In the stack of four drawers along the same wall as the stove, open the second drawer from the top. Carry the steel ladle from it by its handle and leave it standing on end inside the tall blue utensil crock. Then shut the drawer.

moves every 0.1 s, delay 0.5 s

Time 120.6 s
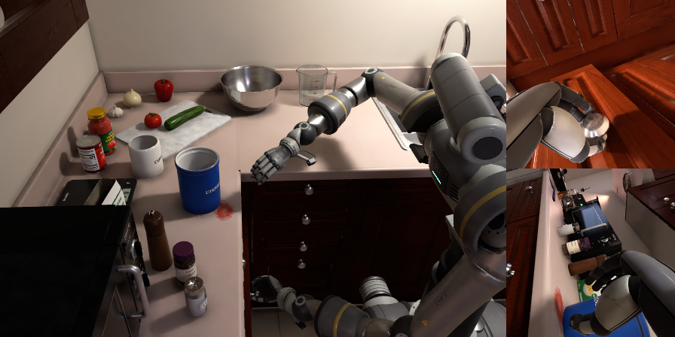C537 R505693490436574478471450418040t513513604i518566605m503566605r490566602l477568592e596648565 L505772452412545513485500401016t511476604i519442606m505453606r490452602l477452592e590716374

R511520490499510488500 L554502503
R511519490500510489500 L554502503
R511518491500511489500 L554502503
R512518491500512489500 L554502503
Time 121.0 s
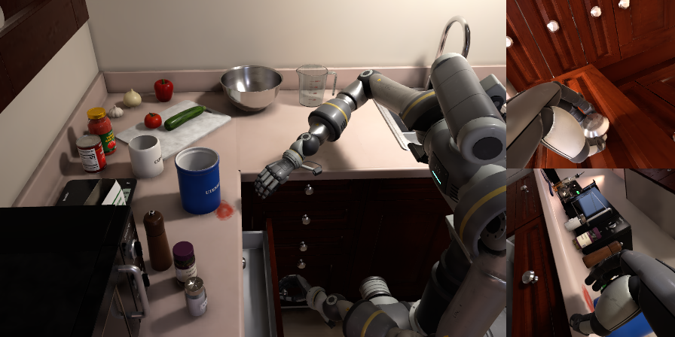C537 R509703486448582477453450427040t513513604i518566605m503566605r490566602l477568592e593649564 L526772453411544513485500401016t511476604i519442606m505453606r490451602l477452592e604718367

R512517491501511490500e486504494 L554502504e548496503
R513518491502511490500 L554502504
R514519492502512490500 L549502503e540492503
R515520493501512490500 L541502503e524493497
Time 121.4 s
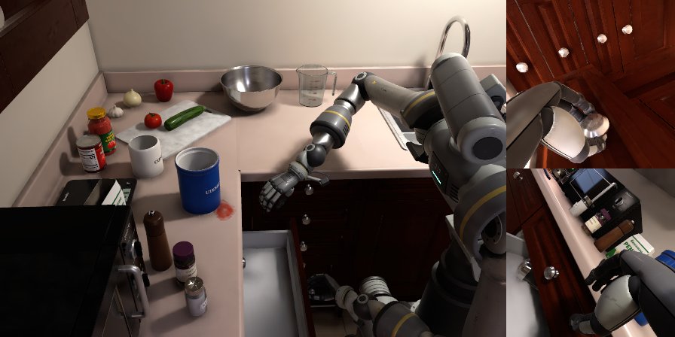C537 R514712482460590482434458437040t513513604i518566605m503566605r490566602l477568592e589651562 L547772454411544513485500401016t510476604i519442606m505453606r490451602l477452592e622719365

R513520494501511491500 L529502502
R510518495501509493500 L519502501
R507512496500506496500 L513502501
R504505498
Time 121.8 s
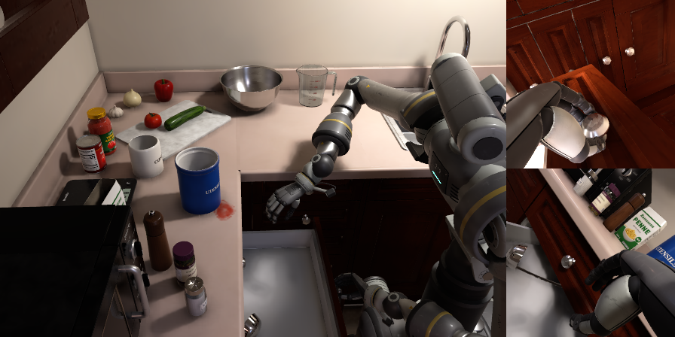C537 R519720478472595489419471450040t513513604i518566605m503566605r490566602l477568592e583654559 L568772455411545513485500401016t510476604i519442605m505454606r490452602l477452592e640717366

hold
hold
R496502492502503498500 L505502500499501498500e503499500
R493504482505507497500 L506502500499503497500e501499498
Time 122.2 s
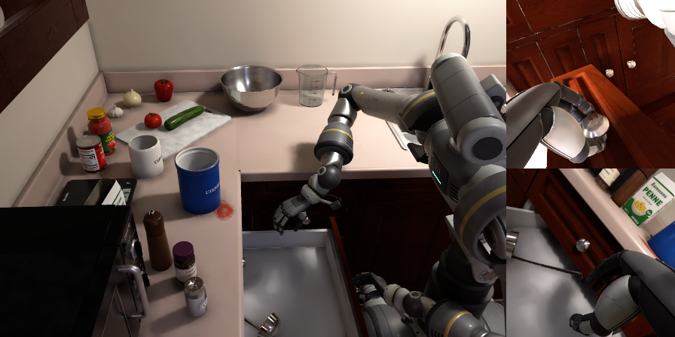C537 R525729476483598494409482462040t513513604i518566605m503566605r490566602l477568592e579658556 L577772455411544513486500401016t510476604i519442605m505454606r490452602l477452592e643716364

R491506471509511498500 L508502500499505495500e497499493
R492508465511513499500 L510501501499507495500e487499486
R493511462512512502500 L513501501499508494500e475499480
R493513463513510507500 L515502501498508494500t508466484i498520493m500511494r499500502e469498479
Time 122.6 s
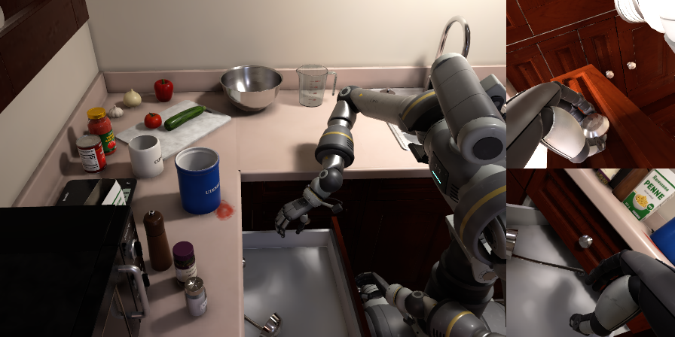C537 R526729476483598494408482464040t513513604i518566605m503566605r490566602l477568592e577659555 L578772455411544513485500401016t510476604i519442605m505454606r490452602l477452592e643716363

R495515467511506513500 L518502501498509494500e469498481
R496517471508501516500 L520502501498509493500e471497483
R496519478506496516500 L521502501498509493500t507468484i499521492r499497503
R495519483504492516500e498513478 L520503501498509494500
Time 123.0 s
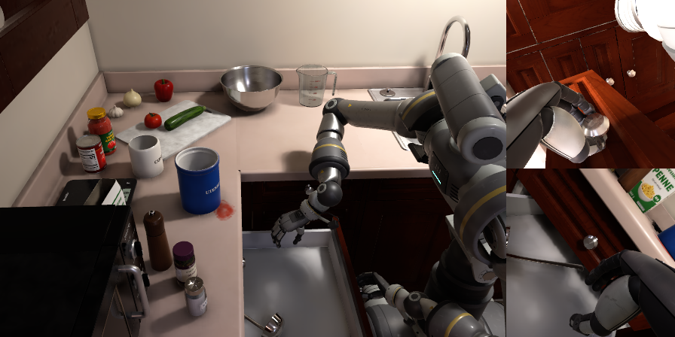C537 R522732463487599509403489478040t513513604i518566605m503566605r490566602l477568592e559669537 L580772455415548521476500403014t511475603i519442605m504454606r490454601l477452592e637715358

R494520488501488515500e500508488 L521503501499509494500
R493520491500485512500 L521504501499508494500t505468485r499493504
R492521495499483508500 L520504501499507495500
R491520497498482505500 L518504501499505496500
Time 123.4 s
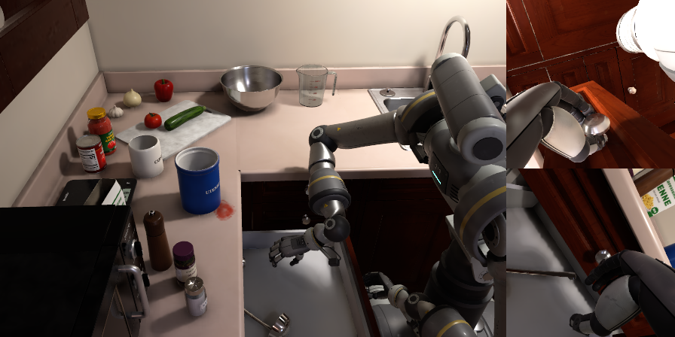C537 R518739450470592525405474481040t513513604i518566605m503566605r490566602l477568592e552680518 L586772455422555530464499407013t512474603i517442606m505454606r490456600l477452592e625714351

R489519501498482501500 L516505502t504468484i501520493r499497503
R487518503498482498500e497489509 L514505501500503497500
R486517505499483494500 L512505501
R485516507500484491500 L511505501
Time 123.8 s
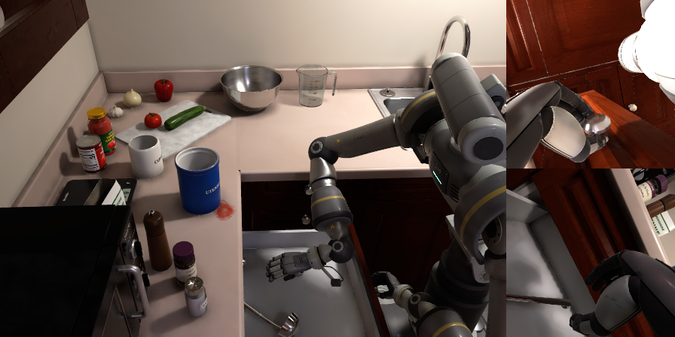C537 R515748445448583519418457463040t513513604i518566605m503566605r490566602l477568592e553683515 L592772456427559536455499411013t513474603i516442606m504454606r490458599l477452592e619713348

R486515509500484489500
R488513509500486488500
R490508509500489490500 L505505501
R494504507500492492500
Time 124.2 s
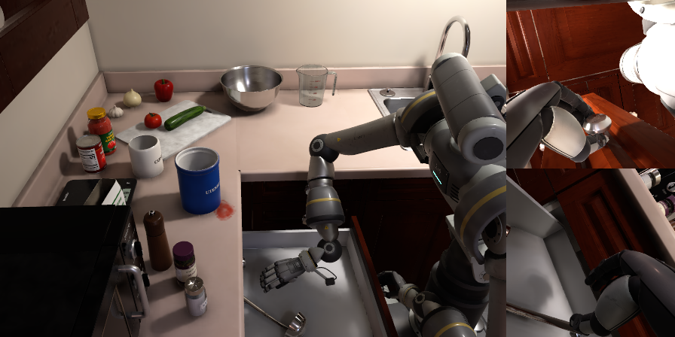C537 R510756444445583502430455444040t513513604i518566605m503566605r490566602l477568592e552679519 L597771456429560537454500411013t514474603i516443606m504454606r490458599l477452592e620713348

R497501504
R498500501500499499500
hold
hold
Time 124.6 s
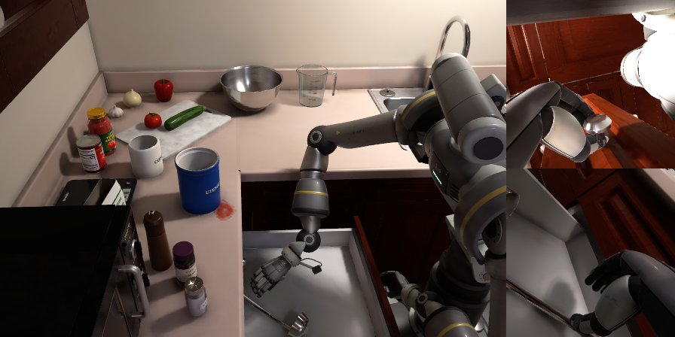C537 R505763448459591492438466429040t513513604i518566605m503566605r490566602l477568592e551674522 L598771456429560537454500411013t514474603i516443606m504454606r490458599l477452592e621713348

R497507500e499503495
R492515500500499500500
R489521499500498500500
R489523500500498500500
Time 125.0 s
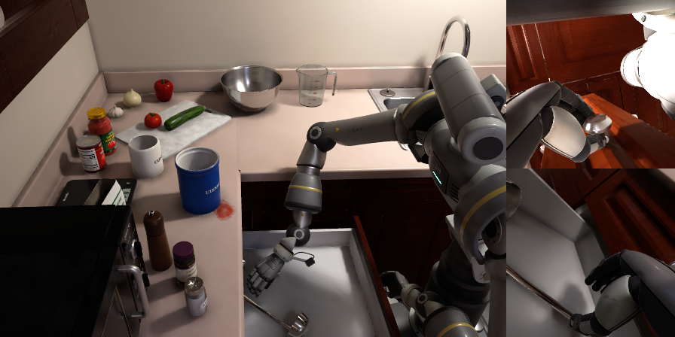C537 R503763449464593490440469426040t513513604i518566605m503566605r490566602l477568592e551673523 L598771456429560537454500411013t514474603i516443606m504454606r490458599l477452592e621713348

R491522500
R492518499
R494513499e503511490
R497509499
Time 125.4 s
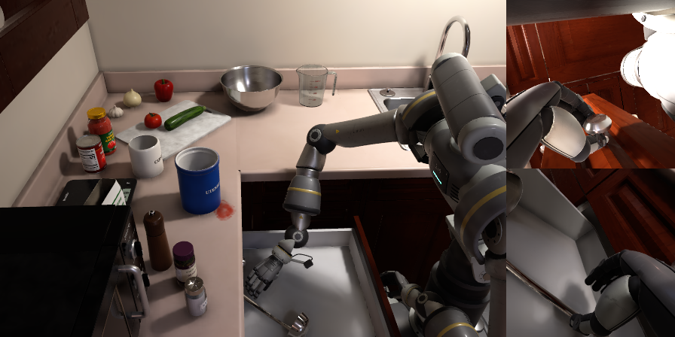C537 R501767449464593489441469426040t513513604i518566605m503566605r490566602l477568592e552678520 L598771456429560537454500411013t514474603i516443606m504454606r490458599l477452592e621713348

hold
hold
R500504500
hold
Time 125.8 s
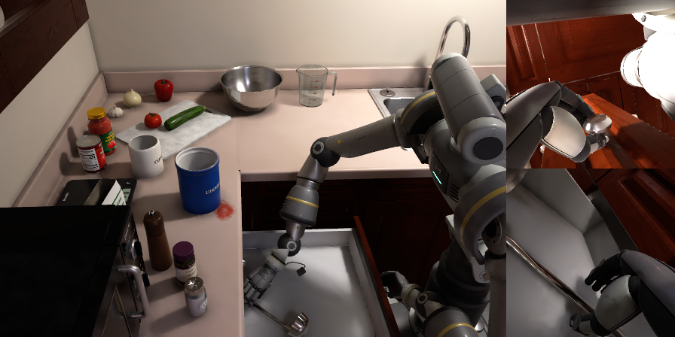C537 R497776449465593489442469425040t513513604i518566605m503566605r490566602l477568592e554685515 L598771456429560537454500411013t514474603i516443606m504454606r490458599l477452592e621713348

Rt500500501i500498500m500498500r500498500l500499500
R500502500t500504501i500495500m500495500r500495500l500495500
R500500500r500495500
Ri500495500m500495500r500495500l500495500
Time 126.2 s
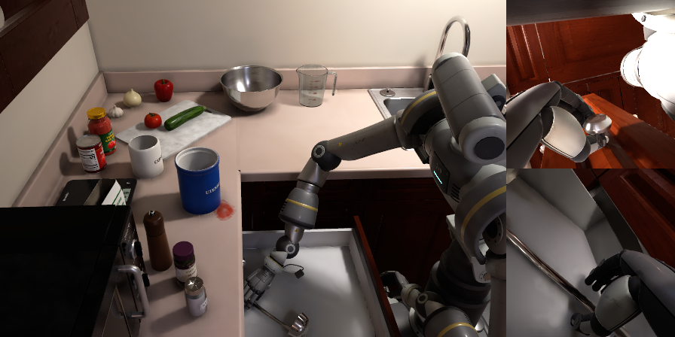C537 R497777449465593489442469425039t512514604i518566605m503566605r490566602l477568592e554685515 L598771456429560537454500411013t514474603i516443606m504454606r490458599l477452592e621713348

Rt501504500i500495500m500495500r500495500l500495500
Rt501504500i500495500m500495500r500495500l500495500
Rt501505500i500495500m500495500r500495500l500495500
Rt500504500i500495500m500495500r500495500l500495500
Rt500504500i500495500m500495500r500495500l500495500
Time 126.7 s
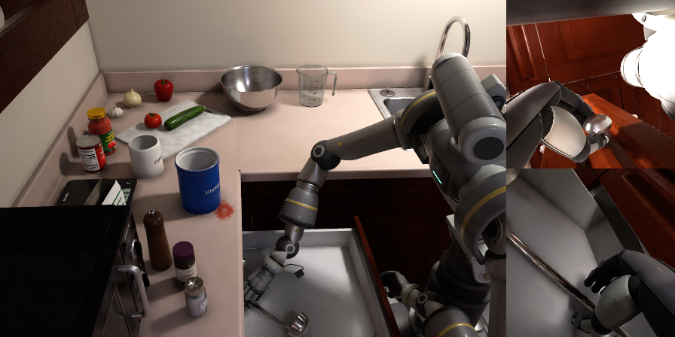C537 R497777449465593490442470425033t512517604i518562605m503562605r490563602l477564592e554685515 L598771456429560537454500411013t514474603i516443606m504454606r490458599l477452592e621713348

Rt500504500i500495500m500495500r500495500l500495500
Rt500505500i500495500m500495500r500495500l500494500
Rt500505500i500495500m500495500r500495500l500494500
Rt500501500i500494500m500495500r500494500l501494500
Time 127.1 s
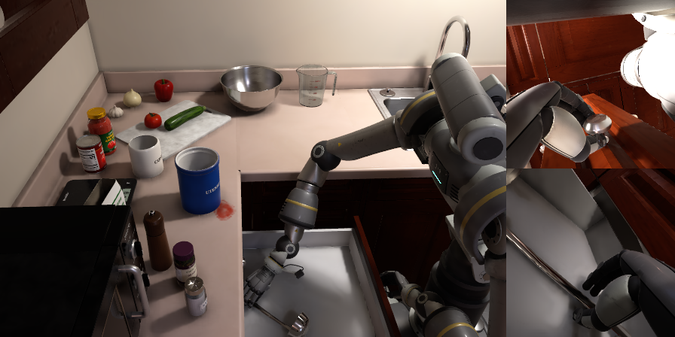C537 R497777449465593489442469425022t513522605i518556605m503556605r490556602l477558592e554685515 L598771456429560537454500411013t514474603i516443606m504454606r490458599l477452592e621713348

Rt501508498i500496499m500498499r500495500
Rt502522491i499490495m500495497
Rt504534482i499484491m500493495
Rt505533482i499483491m501490495r501494497l500499500
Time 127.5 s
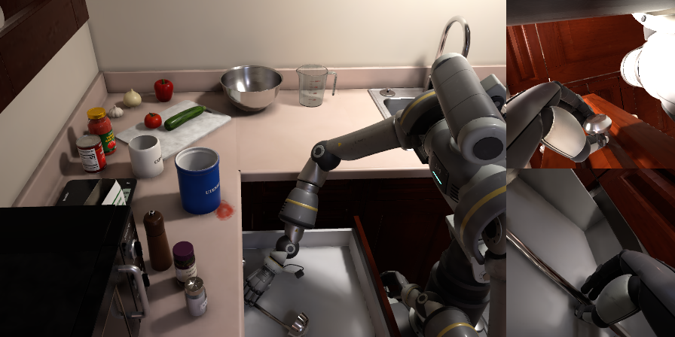C537 R497777449465593489442469425012t513526605i518550606m503550605r490550602l476551592e554685515 L598771456429560537453500411013t514474603i516443606m504454606r490458599l477452592e621713348

Rt505527485i499482491m501489495r501491496l500498500
Rt504524487i498481491
hold
Ri500483492m500492496
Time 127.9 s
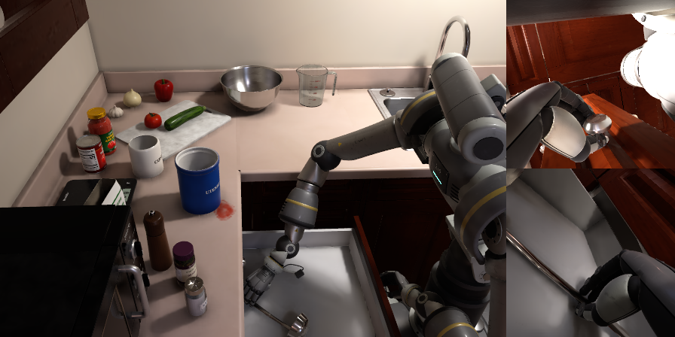C537 R497777449464593489442469425008t512528604i518548606m503549606r490545603l477547592e554685515 L598771456429560537454500411013t514474603i516443606m504454606r490458599l477452592e621713348

hold
hold
R502500501
R504498500
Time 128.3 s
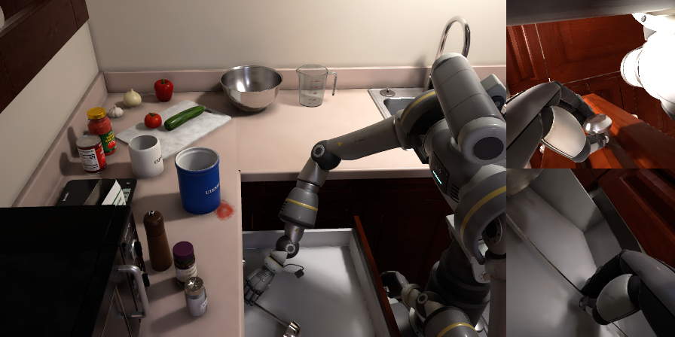C537 R497776448464593489442469425000t512534602i517546604m504547604r489545602l477545592e554685515 L598771456429560537454500411013t514474603i516443606m504454606r490458599l477452592e621713348

R513492493500500502500
R522486486501501505500t505527485i501482491m500492496l500499500
R531480483505502506500e489484499
R536476484509503506500t504524487i500479490m500491496r500498499l500498500e491485500
R540470480510502506500e494490499
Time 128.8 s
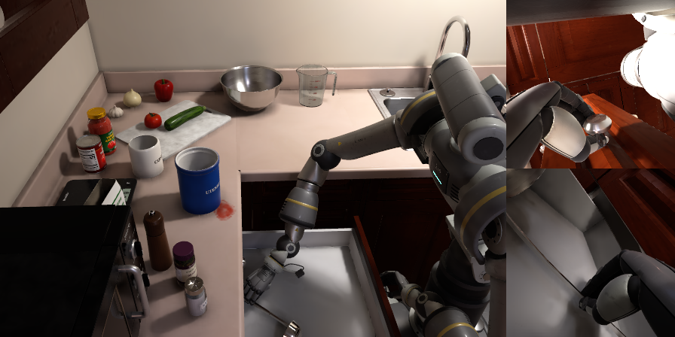C537 R497776448464593489442469424000t512534602i516545604m504546604r489543602l477545592e554685515 L598771456429560537454500411013t514474603i516443606m504454606r490458599l477452592e621713348

R535466482512502507500t505522487i499484492m501496499r500501501l500500499e492490495
R526463485512501508500i498484492m501495498l500501500e489487490
R517468489510500507500t501492505i499501502m500501503r499504503e490489489
R507483494505500504500t501494504i499500501m500503502
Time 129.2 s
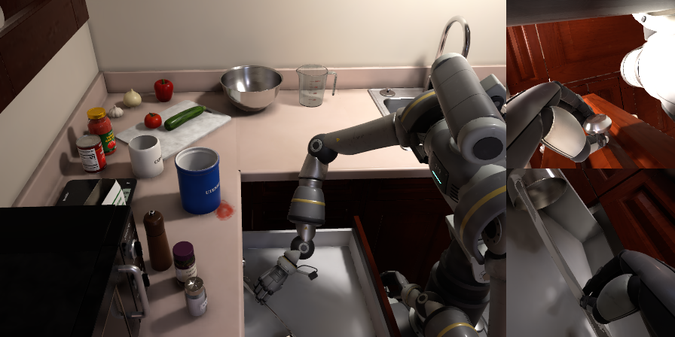C537 R509768443457590496443469424000t512541600i517543604m503541602r490538599l477544592e551679517 L598771456429560537453500411013t514474603i516443606m504454606r490458599l477452592e621713348

Rt502507498i498493497m500499500
Rt504524487i498483492m501494497
R500500500t505530481i498480489m501491495 L500500500500500500500
Rt506527482i499481490
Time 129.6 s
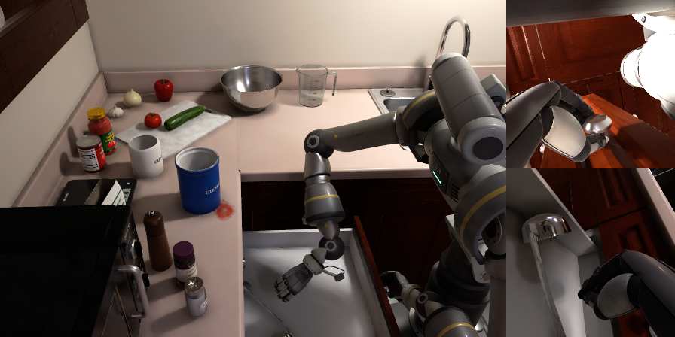C537 R520754436448585510444476421000t512543600i519542604m503542603r490539600l477543592e548675515 L598771456429560537453500412013t514474603i516443606m504454606r490458599l477452592e621713348

Rt505524482
Ri499484491
Ri500485492m499491496
R499501501t504522483i501487493m499492496r500501500 Lt502474489i501518494m499510494r499498502
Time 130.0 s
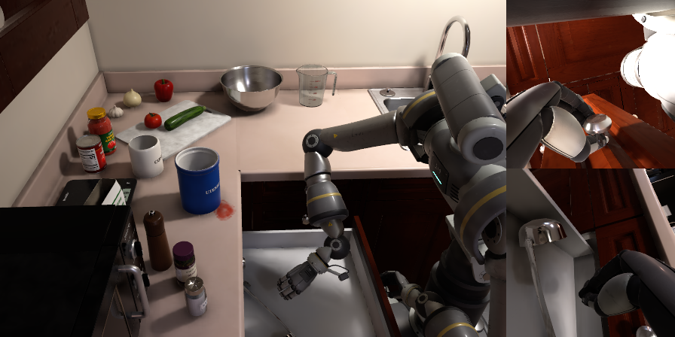C537 R521752436447584513445477420000t511543602i518543605m504543605r489542602l477544592e547674513 L598771456429560536454500411013t514474603i516442606m505453607r491457600l477452592e622713348

R495504503498502497500t502508492i502497498m499500499r500506500l499505500 Li501517494
R491507506496503494500t501486501i505512503m501512502r499512500l499512500 Lt503473488i501518493
R487509509494505492500t501474502i506522504m501517502r500514501l500513500 Lt503474489i500518494m501507496
R485511510493506491500i504521504r500510500l501513500 Lt503471486i500520493
R483513511492506489500t500482502i501512501m501509500r501509500l500508500 Lt504469485i499522492
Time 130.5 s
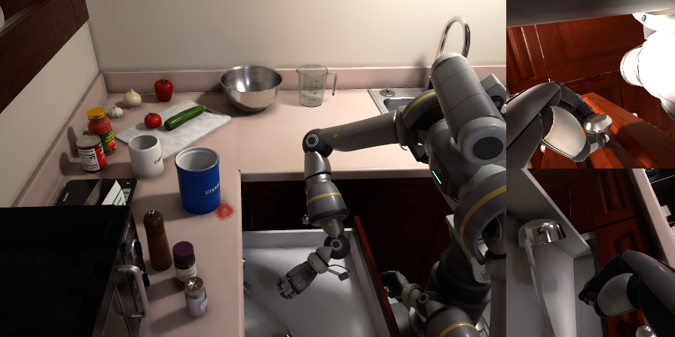C537 R521751436447584513445477420000t510543600i516541604m502543604r489542602l477544592e547674513 L598771456428560536454499411013t514473603i516442606m505453607r491457600l477452592e622713348

R482514512491506489500t501494501i499504500l500505500e503500507 Li499520492m501507496
R483515512491507489500i498500499 Lr499499501
R484516511492507490500t501501501i498499499
R485517510492506490500t501501501
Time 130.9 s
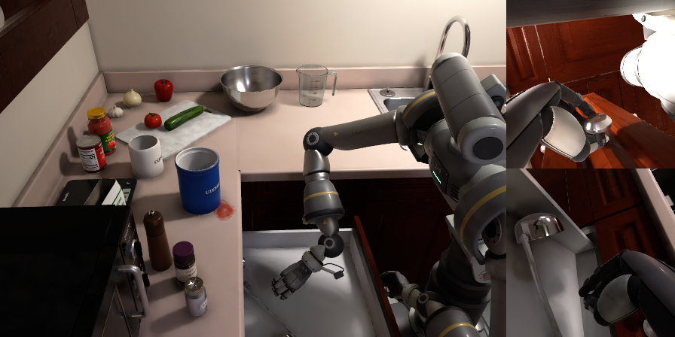C537 R518754438453588510439477424005t510534600i519550606m502552606r489552602l476553592e548674516 L598771456429560536454499411012t513473603i517442606m503456605r490457600l477452592e622713348

R486516509493505491500t501501501m500499500 Lt503472487i500520493m501506497
R488517508494505492500t501501501 Lt504470485i500522492
R490517506495504494500 Lt504469485
R493516504497503495500t501501501i499499499m501500500
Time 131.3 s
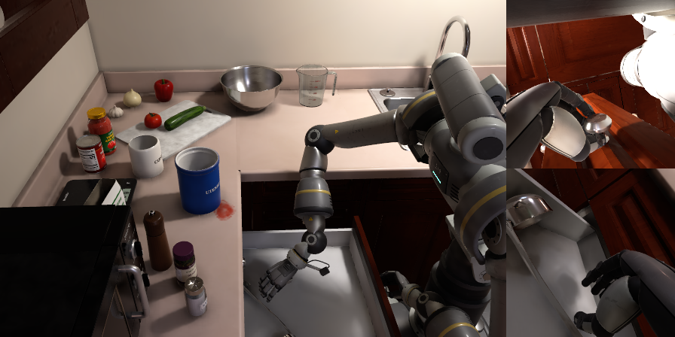C537 R510761443470595501427478435032t511517603i519562607m503561606r489560602l476562592e550675520 L598771456429560536454499411012t513473603i517442606m503456605r490457600l477452592e622713348

R494514502498502497500i499498499m501499500r500499500l500499500
R496513501t501502500
R497512501i500495500m500497500r500497500l500498500e502507494 Lt503472487i500519493m501505497r500500501
R498509501t500505500i500494500m500494500r500494500l501495500e501505494 Lt504470485i500521492m501506497
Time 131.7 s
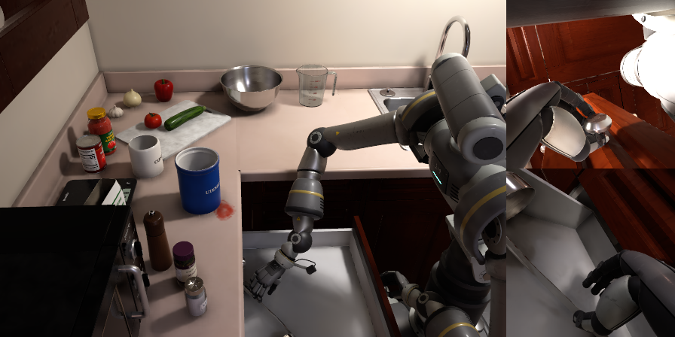C537 R505768447482598493420482443030t511518604i518561606m503560606r489560602l476562592e552678519 L598771456429560536454499411012t513473603i517442605m503456605r490457600l477452592e622713348

R499507500t500504500i500494500 Lt504469484
Rt500504500i500494499m500494499r500494500l500495500 L500501501
Rt500504500i500494500m500494500r500494500l500495500
R500500500t500504500i500495500m500494500r500494500l500495500
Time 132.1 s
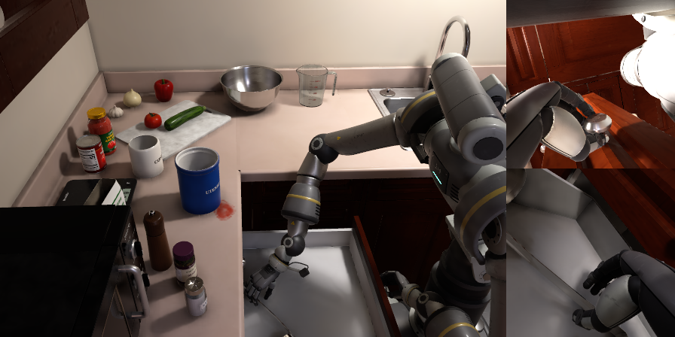C537 R503774448486599491418483445027t512519604i518559606m504559606r490560602l476561592e553682517 L598771456429560536454499411011t513473603i517442605m503455605r490456600l477452592e622713348

Rt500504500i500495500m500495500r500494500l500494500
Rt500504500i500494500m500494500r500494500l500494500
Rt500504500i500494500m500494500r500494499l500494500
Rt500504500r500495499l500494500
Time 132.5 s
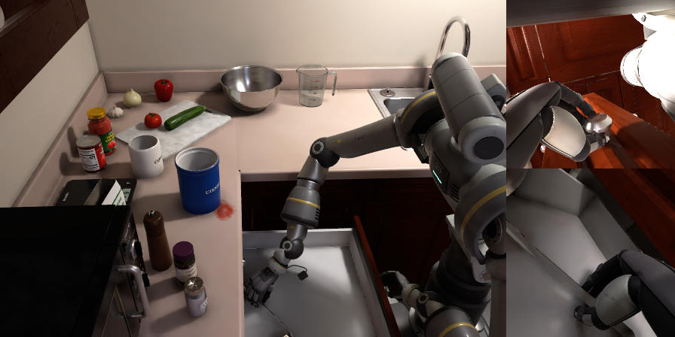C537 R502776448486599491418483445016t512524604i518552605m504553605r489553603l477556592e553683516 L598771456429560536454499411012t514473603i517441606m503456605r491457600l477452592e622713348

Rm500498499
Rt502515494i499492496m500496497l500494500
Rt504528486i498485492m500493495r501496498
Rt505534480i498482490m501491495r501495498
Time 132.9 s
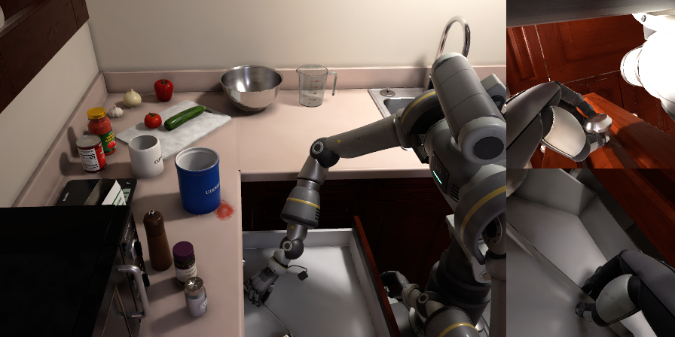C537 R502776448486599491418483445005t513528604i518546606m504546606r489546603l477549592e553683516 L598771456429560536454499411012t514473603i517441606m503455605r491457600l477452592e622713348

Rt505532481l501497499
R500499500t504532482i497481490m501491495
R500495500m499490495r501495498 Li499523491m501505498r499501500
R501491499501500501500
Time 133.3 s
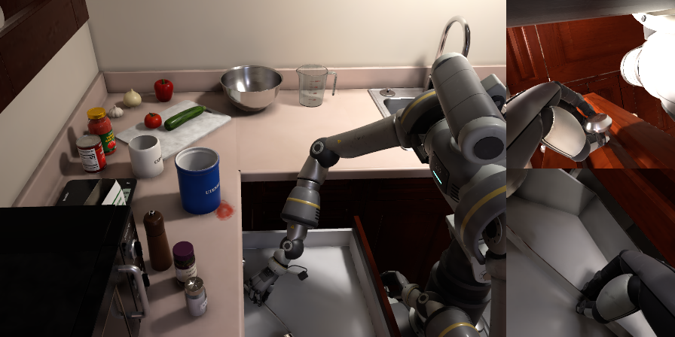C537 R502776448486599491418483445000t513530604i517541605m503543605r489544602l476542592e553683516 L598771456429560536454499411012t514473603i517442606m503455605r491457600l477452592e622713348

R503487496504500502500m499491495
R507484494508500503500
R511479493512499504500 Li502519493r500502500
R514475492514498504500e483475490
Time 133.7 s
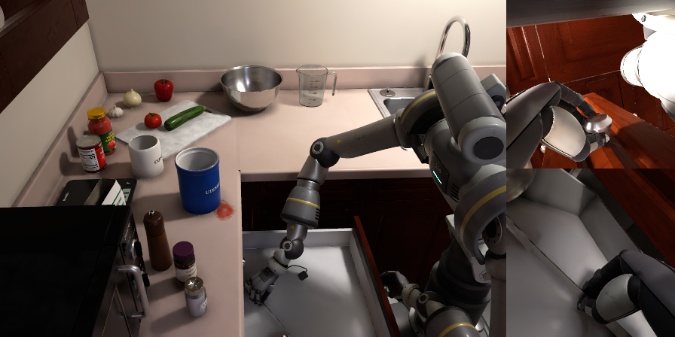C537 R502776448486599491418483445000t513532604i518542605m505542605r489543602l476540592e553682516 L598771456429560536454499411011t514473603i517442606m503455605r491457600l477452592e622713348

R514472491515498505500e483475488
R514470491516498505500e488482491 Lt506472486i500520493
R513469492516498505500t506533481m502493496r500498499e491487493
R511467492515497506500e490484490
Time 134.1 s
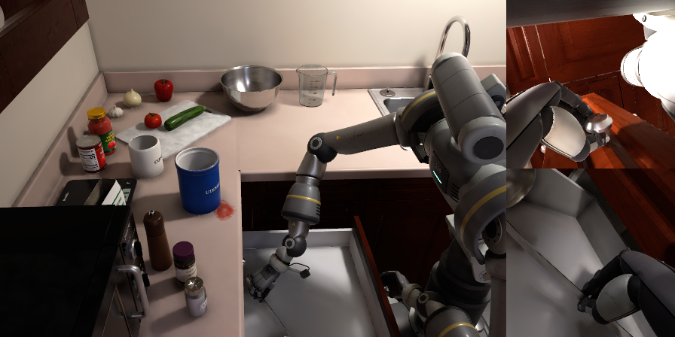C537 R504770448482598500419485444000t512531604i518541605m502541604r490542602l476539592e549676516 L598771456429560537454499411011t513473603i515443605m504455606r490456600l477452592e622713348

R509465494515497507500e489481487
R506464497515497508500t505532482i498479489e490479487
R505465499514497508500e491480488
R505464499514497509500e492480487 Li501522492m500503498r500502499
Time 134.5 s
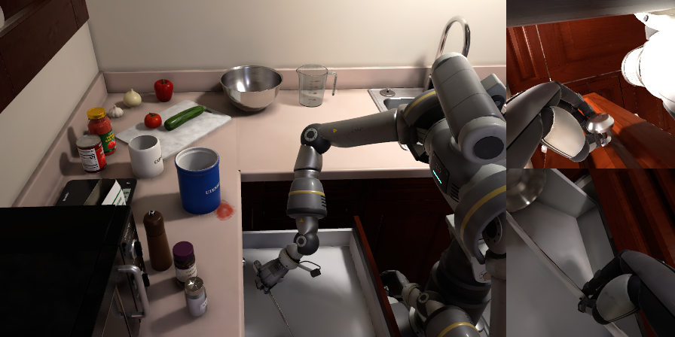C537 R508760447475595520420492440000t511531604i518542605m502541604r490541601l477539592e545669513 L598771456429560537454500411009t511471602i517443605m504456606r490457600l477452592e622713348

R505464500514497509500t504530482i498477487e492480487
R504466500512497509500e493481488
R503472501510498508500t502528483i498475486r501498499l501499499e495484490
R502478501508498506500t501526485m502494497l501498499
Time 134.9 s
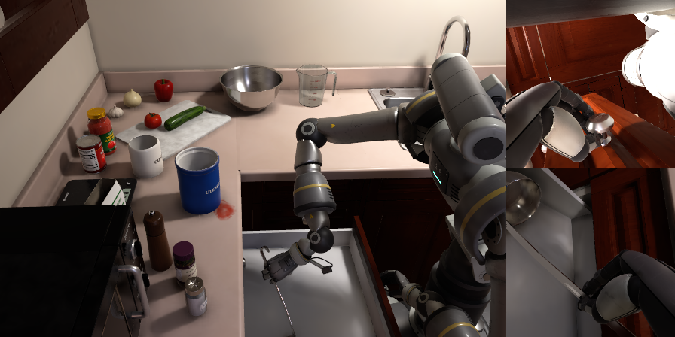C537 R511745446465585539423498436000t513532603i518543606m502541604r490540601l477539592e540661509 L598771456429560537454500411010t511471602i516442606m504456606r490457600l477452592e622713348

R502488501504499503500t501524486i497472484m501498499 Lt507472486r500503499
R501497500
hold
hold
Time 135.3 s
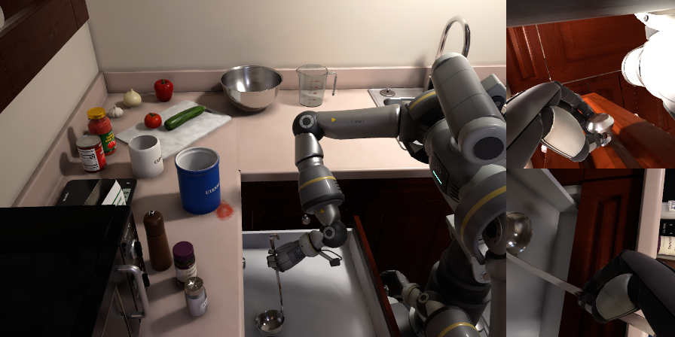C537 R513727446451568554427502432000t515536602i518545606m502539603r490539600l477540592e536651503 L598771456429560537454500411010t511471602i516442606m504456605r490457600l477452592e622713348

R499487500499501499500
R499472501499501497500
R498458502498502495500t500524486m501499499e501468514
R498450503498502494500e503462517 Lt508472486m500502499
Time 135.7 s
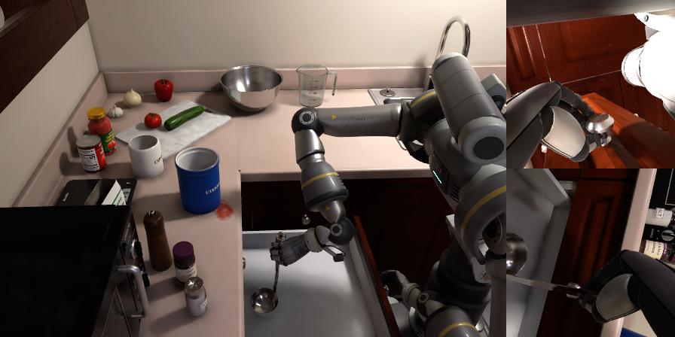C537 R513723446448563557428503431000t514536602i518545606m503538603r491538600l477538591e536650502 L598771456429560537454500411010t511471602i516442606m504456605r490457600l477452592e622713348

R498445503497501494500e506461519
R498445504497501494500t500524487i497472484m500499500e508463520
R496444506497502496500e510465520
R495445506497502497500e513467520
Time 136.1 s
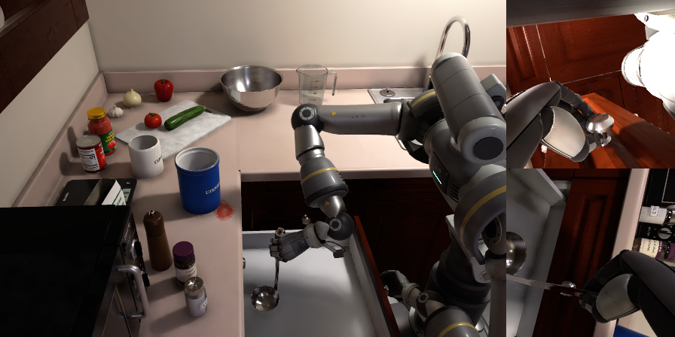C537 R513715447451566557427505432000t514536602i518545606m503538603r491538600l478538591e536642506 L598771456429560537454500411010t511471602i516442606m504456605r490457600l477452592e622713348

R494445507497502498500e515469519
R493445509497502499500e516472519
R491447510496502500500e516475519
R489448511496501500500e517478518 Lt509471486
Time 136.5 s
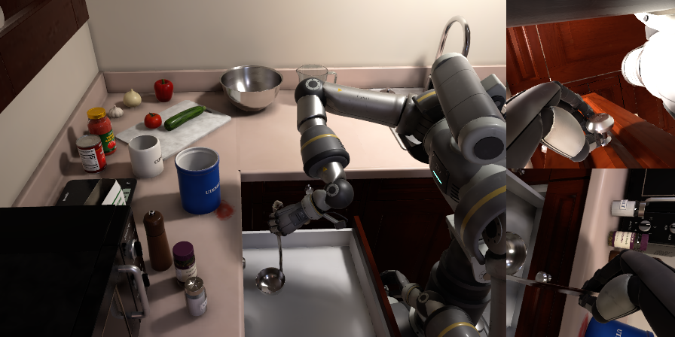C537 R513692448458572555426508433000t514536602i518545606m504539604r491538600l478538591e540626514 L598771456429560537454500411010t512471602i516442606m504456605r490457600l477452592e622713348

R488448512497502502500e517480517
R486447513497502503500e516483514
R484450515497502504500e515486513
R481452517497502505500e515488514
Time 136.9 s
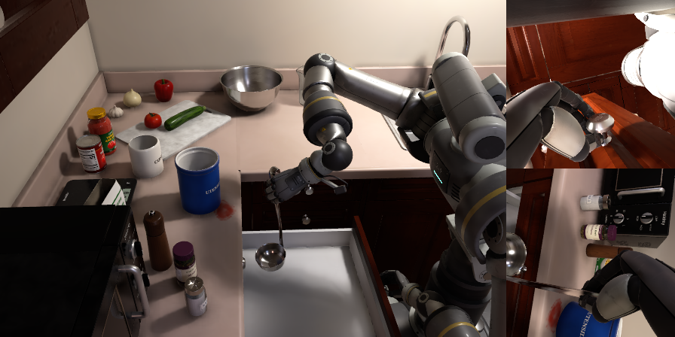C537 R510668451461576553424506435000t514536602i518545606m504539604r491538600l478538591e547614522 L598771456429560537454500411010t512471602i516442606m504456605r490457599l477452592e622713348

R479453519497503506500e513490511
R478454520497503506500t500524487i497472483e512491509
R475457522498503506500e510492506
R473460526500503506500m500500501
